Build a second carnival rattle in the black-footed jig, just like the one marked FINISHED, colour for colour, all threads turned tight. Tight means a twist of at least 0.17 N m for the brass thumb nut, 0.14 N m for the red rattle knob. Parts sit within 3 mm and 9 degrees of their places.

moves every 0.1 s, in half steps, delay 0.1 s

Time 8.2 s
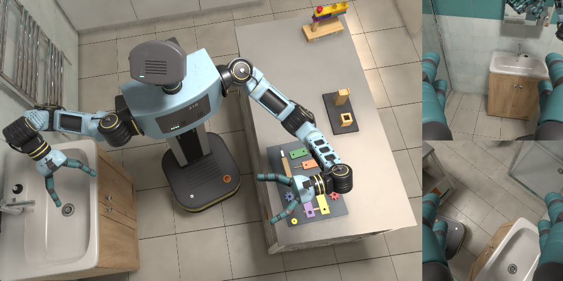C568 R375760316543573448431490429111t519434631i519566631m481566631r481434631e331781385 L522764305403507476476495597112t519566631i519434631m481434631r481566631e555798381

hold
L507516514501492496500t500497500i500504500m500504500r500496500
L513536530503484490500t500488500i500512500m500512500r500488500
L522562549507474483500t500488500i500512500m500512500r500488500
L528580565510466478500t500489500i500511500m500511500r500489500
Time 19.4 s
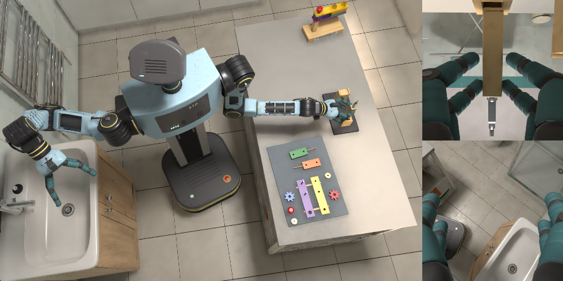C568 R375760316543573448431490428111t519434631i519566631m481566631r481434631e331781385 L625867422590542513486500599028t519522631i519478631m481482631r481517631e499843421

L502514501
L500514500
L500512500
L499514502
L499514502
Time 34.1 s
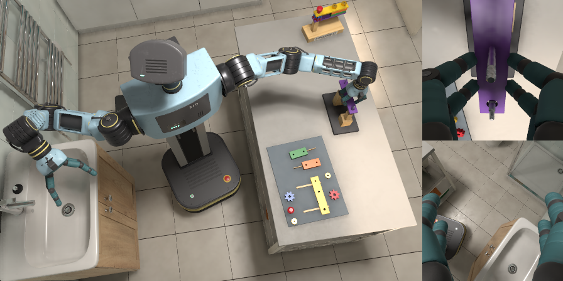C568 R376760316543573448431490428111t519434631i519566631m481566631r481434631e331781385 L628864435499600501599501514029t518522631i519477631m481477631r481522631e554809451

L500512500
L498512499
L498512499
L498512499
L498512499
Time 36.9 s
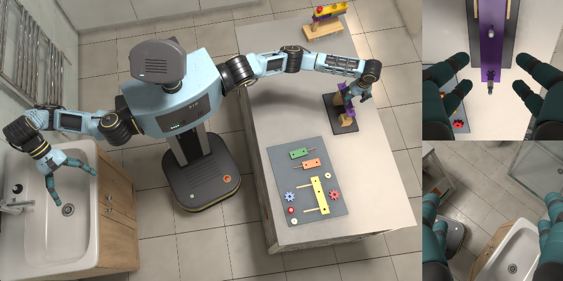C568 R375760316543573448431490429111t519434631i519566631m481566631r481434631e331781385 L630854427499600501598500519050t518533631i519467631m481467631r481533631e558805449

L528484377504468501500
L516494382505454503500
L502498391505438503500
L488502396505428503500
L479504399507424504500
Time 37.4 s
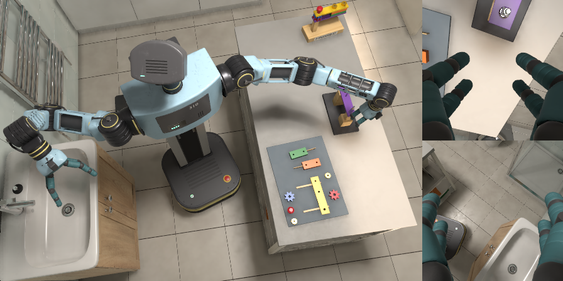C568 R376760316543573448431490429111t519434631i519566631m481566631r481434631e331781385 L633852402495600505583501555050t518533631i519467631m481467631r481533631e566801431

L475506413507424506500
L474506427504424507500
L470508440502424507500
L467510446502424509500
L466510450504424509500
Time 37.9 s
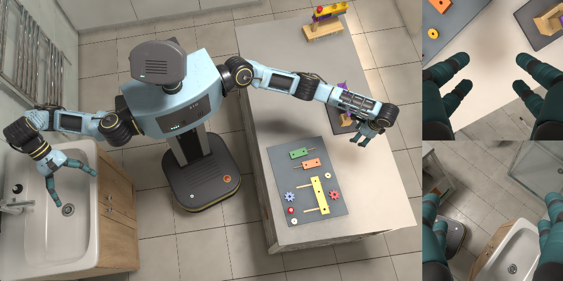C568 R376760316543573448431490428111t519434631i519566631m481566631r481434631e331781385 L626854385486599504537501593050t518533631i519467631m481467631r481533631e566804417

L466512450503424511500
L471514451501424511500
L478516451499426510500
L486516453496426509500
L491518454494424509500
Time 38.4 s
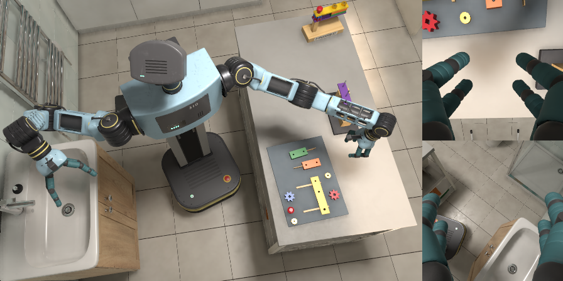C568 R376760316543573448431490428111t519434631i519566631m481566631r481434631e331781385 L621858373478597494478501598050t518533631i519467631m481467631r481533631e564806410

L496520453494424509500
L498522454494424509500
L500522454492424506500
L500524454492424506500
L500524454492424506500
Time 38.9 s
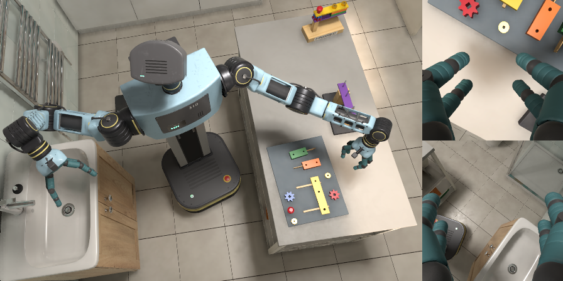C568 R376760316543573448431490428111t519434631i519566631m481566631r481434631e331781385 L620863362481595477427502568050t518533631i519467631m481467631r481533631e561810407

L497524456492424508500
L494522459492424506500
L490522460491424504500
L485522463490424499500e442566499
L482522466489424495500
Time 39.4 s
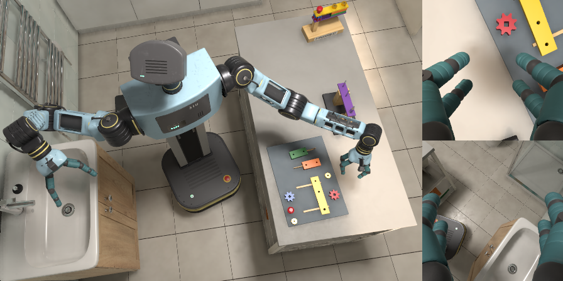C568 R376760316543573448431490428111t519434631i519566631m481566631r481434631e331781385 L619868351496593463401501514050t518533631i519467631m481467631r481533631e553820406

L477520469489424493500
L475520471489424493500
L473520470489424495500
L473522470489424495500
L473522468489424495500
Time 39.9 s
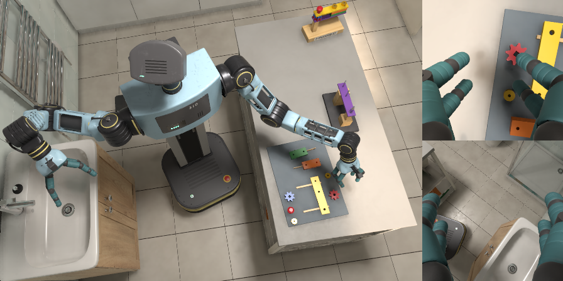C568 R376760316543573448431490428111t519434631i519566631m481566631r481434631e331781384 L614873344523589461410504456050t518533631i519467631m481467631r481533631e536833404

L473520468491424494500
L473520468491424494500
L474520466491424494500
L476522467491424494500
L478524467491428494500
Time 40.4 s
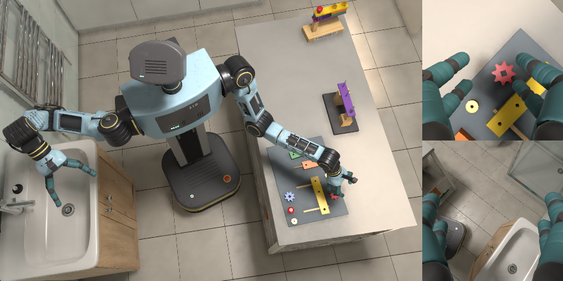C568 R375760316543573448431490429111t519434631i519566631m481566631r481434631e331781385 L609878337546586476452501412050t518533631i519467631m481467631r481533631e522836395

L486528476493450494500
L495530486
L501522496
L502512501500498500500
hold
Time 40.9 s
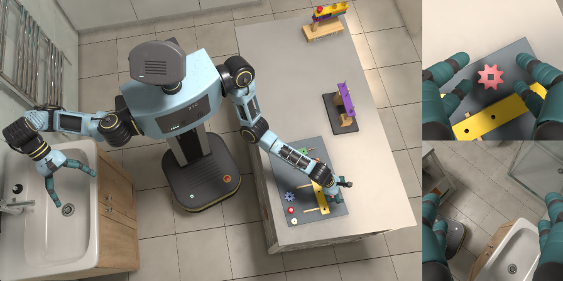C568 R375760315543573448431490428111t519434631i519566631m481566631r481434631e331781385 L608883334552584485472500404050t518533631i519467631m481467631r481533631e519834390

hold
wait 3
L503498505
hold
hold
hold
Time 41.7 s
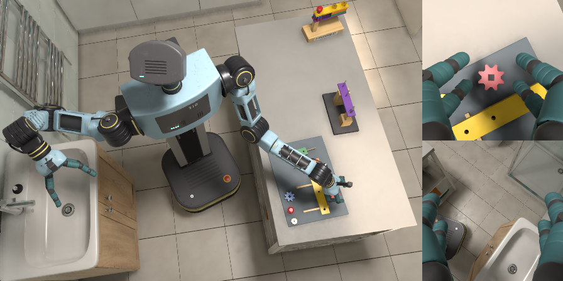C568 R375760316543573448431490428111t519434631i519566631m481566631r481434631e331781385 L608883334552584485473500404050t518533631i519467631m481467631r481533631e519834390

L503520503
L508540502
L510552501
L510552501500500500500
L508540500
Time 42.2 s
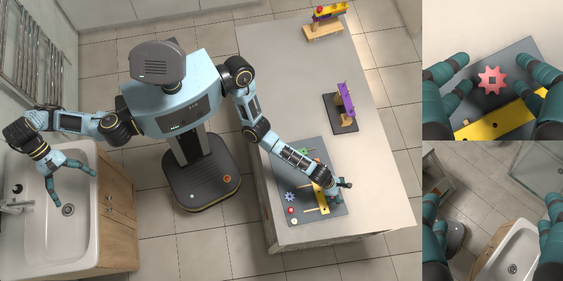C568 R375760316544573448431490428111t519434631i519566631m481566631r481434631e331781385 L610890334552584485473500404050t518533631i519467631m481467631r481533631e522833389

L504526501
L502512501
hold
hold
hold
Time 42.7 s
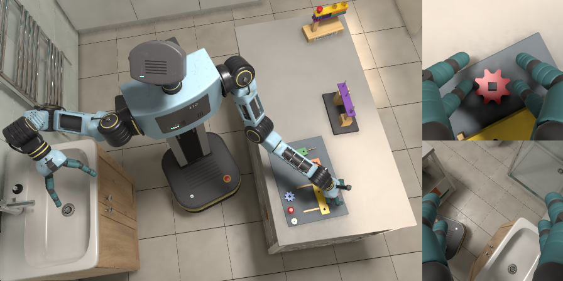C568 R375760316543573448431490428111t519434631i519566631m481566631r481434631e331781385 L611895334552584485473500404050t518533631i519467631m481467631r481533631e524833389

Lm500509501r500492501
Lm500513498r500487498
Lm500513498r500487498
Lm500513497r500487497
Lm500513496r500487496
hold
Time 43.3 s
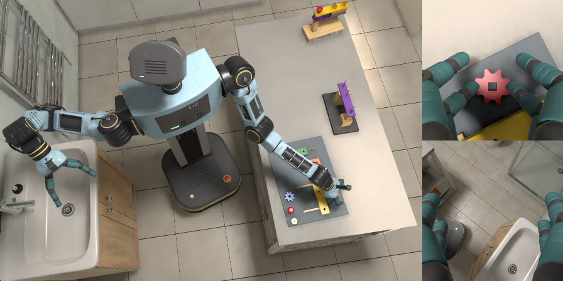C568 R375760315543573448431490428111t519434631i519566631m481566631r481434631e331781385 L611895334552584485473500404050t518533631i519467631m481477631r481524630e524833389

hold
hold
hold
L499480504
L502462509
L508442533500496500500
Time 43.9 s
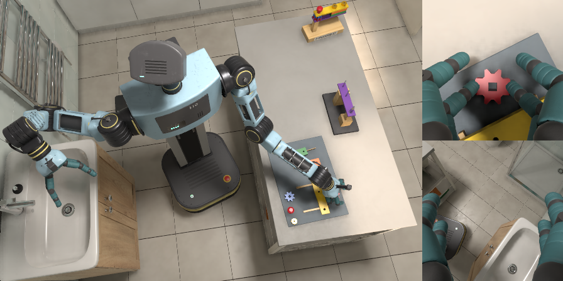C568 R376760315543573448431490428111t519434631i519566631m481566631r481434631e331781385 L611892334552584485473500404050t518533631i519467631m481477630r481523630e523833389

L515432562500492500500
L522430589500488500500
L525434602500486500500e494518540
L528438607502484501500
L529440609502484499500
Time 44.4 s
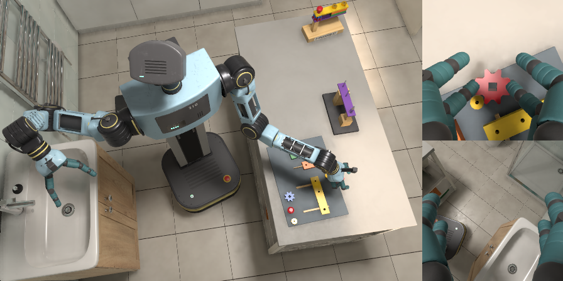C568 R375760316543573448431490428111t519434631i519566631m481566631r481434631e331781385 L615877352553584489481500402050t518533631i519467631m481477630r481523630e520837397

L529442611502484501500
L529444611502484501500
L528444613500484500500
L528446613500484500500
L528446613502484501500
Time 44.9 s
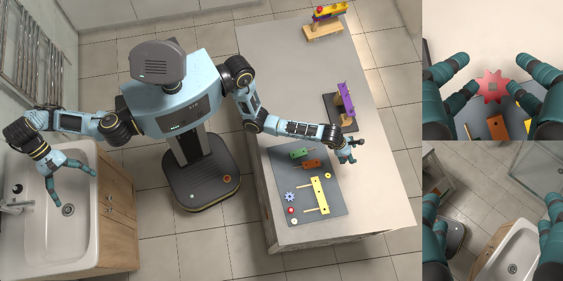C568 R375760316543573448431490428111t519434631i519566631m481566631r481434631e331781385 L621864377555584495492499400050t518533631i519467631m481477630r481523630e521839403

L530448613502484501500e530498535
L530450615502484501500
L530450615500484500500
L528452615500484500500
L528454615502484501500
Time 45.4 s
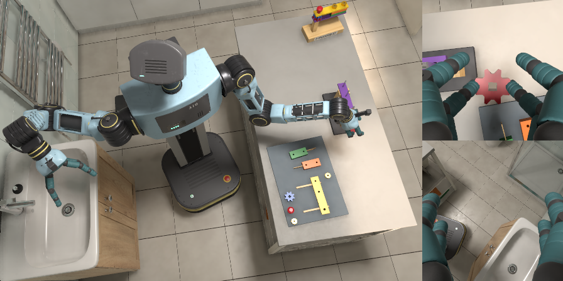C568 R376760316544573448431490428111t519434631i519566631m481566631r481434631e331781385 L628853403554584502504500400050t518533631i519467631m481477630r481523630e529838411

L528454615502484501500
L527460609500484500500
L519484577
L510510542
L502516515502498499500
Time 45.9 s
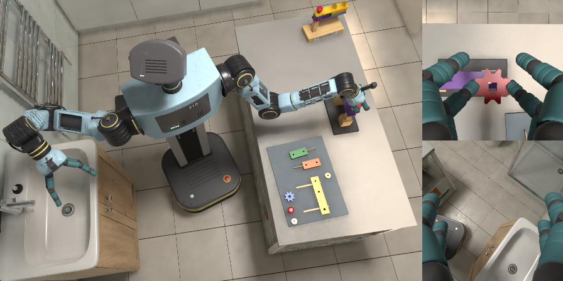C568 R376760316543573448431490428111t519434631i519566631m481566631r481434631e331781385 L633847423554584507513499401050t518533631i519467631m481477630r481523630e535835416

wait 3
L500500500
hold
hold
L499500498
hold
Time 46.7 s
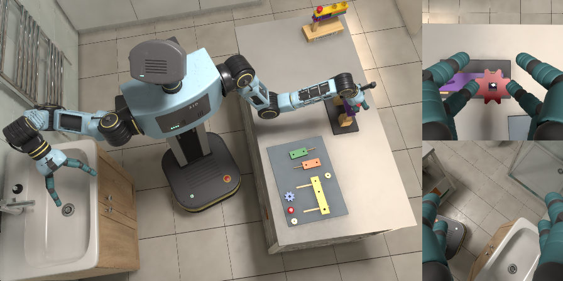C568 R376760316543573448431490428111t519434631i519566631m481566631r481434631e331781385 L633848424554584508514500401050t518533631i519467631m481477630r481523630e534836416

hold
L500500500
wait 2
L499502502499500502500
L499506502498500506500e508496508
L502510501497500510500
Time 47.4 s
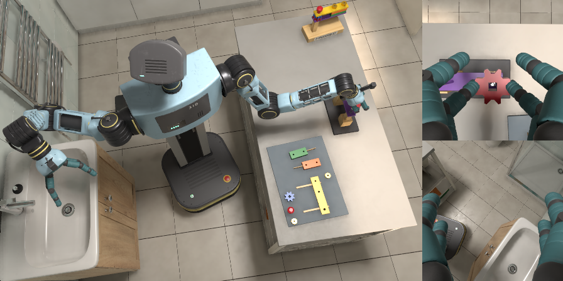C568 R376760316543573448431490428111t519434631i519566631m481566631r481434631e331781385 L633849423553584508514500401050t518533631i519467631m481477630r481523630e535835416

L502512501
L500512500498500506500
L500514500
L500514500
L499514502499498502500
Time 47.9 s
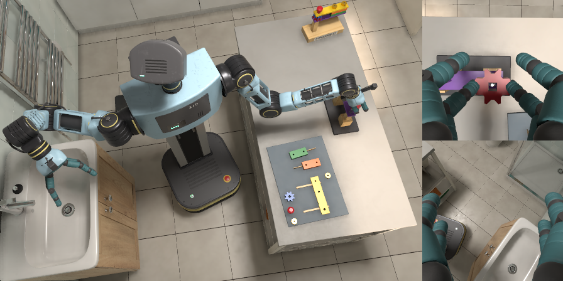C568 R376760316543573448431490428111t519434631i519566631m481566631r481434631e331781385 L633852423550587507514500401050t518533631i519467631m481477630r481523630e536835417

L498514501
L499512502
L500512500
L500512500
L498514499
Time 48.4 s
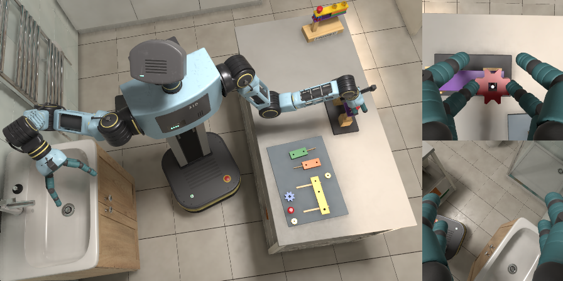C568 R376760316543573448431490428111t519434631i519566631m481566631r481434631e331781385 L633855423549587507515500401050t518533631i519467631m481477630r481523630e535835417

L498514501
L499514502
L500512500
L500512500
L500512500
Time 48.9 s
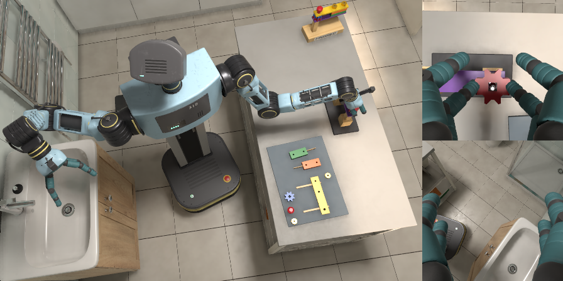C568 R376760316543573448431490428111t519434631i519566631m481566631r481434631e331781385 L633858423549587507515500401050t518533631i519467631m481477630r481523630e534836417

L500514500
L500514500
L499514502
L498512501
L498512499
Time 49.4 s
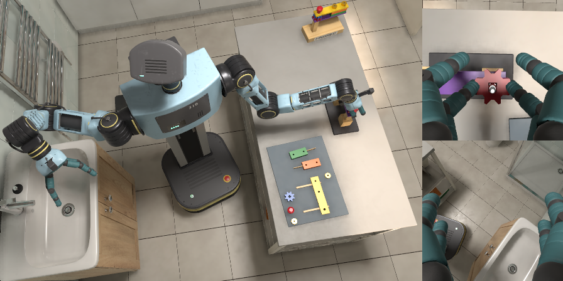C568 R376760316543573448431490428111t519434631i519566631m481566631r481434631e331781385 L633862423549587507515500401050t518533631i519467631m481477630r481523630e533836417

L500514500
L500514500
L499514502
L499512502
L500512500
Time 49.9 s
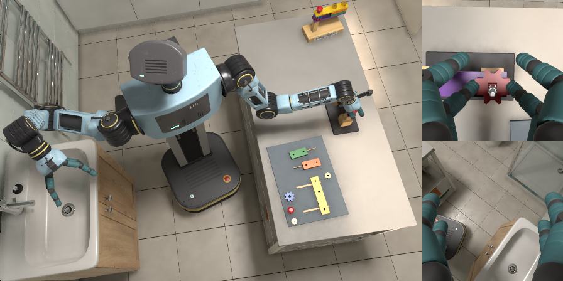C568 R376760316543573448431490428111t519434631i519566631m481566631r481434631e331781385 L633865423549587507515500401050t518533631i519467631m481477630r481523630e533836417

L500512500
hold
L500500500
hold
hold
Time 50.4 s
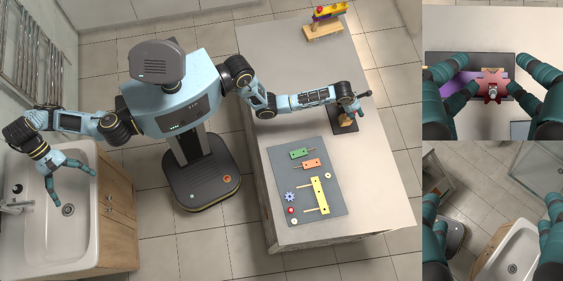C568 R375760316544573448431490428111t519434631i519566631m481566631r481434631e331781385 L633865423549587507515500401050t518533631i519467631m481477630r481523630e532837416

hold
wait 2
Lm500508498r500492498
L500498500m500502500r500498500
L500496500t500502500i500498500m500499500r500502500
L500492500t500504500i500496500m500497500r500503500
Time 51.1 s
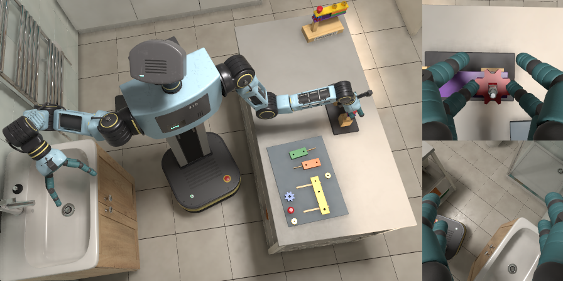C568 R376760316543573448431490428111t519434631i519566631m481566631r481434631e331781385 L633865423549587507515500401050t518533631i519467631m481476630r481524630e532837416

L496478501t500503500i500497500m500496500r500504500
L492458500t500501500i500499500
L483434493500502500500t500499500m500493500r500507500
L474416483500508500500m500492500r500507500
L456414462499530496500
